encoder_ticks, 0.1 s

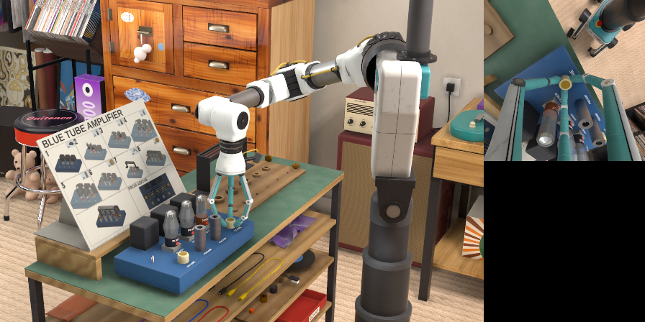R joints 58 46 -74 111 -113 89 145, 414 -127 72, 1 2 -100, -11 99 2, 20, tips 0 -15 197, 15 10 199, -14 8 198. Torso joints 488. Base. Camera 149 1747 992, 12 -92 -37, -99 -13 1
2713,2574,1206,3311,764,3066,3701,20,0,-15,197,15,10,199,-14,8,198,488,0,0,2048

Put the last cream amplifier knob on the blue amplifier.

2716,2574,1207,3315,765,3070,3705,28,0,11,187,-20,-12,181,22,-12,181,488,0,0,2048
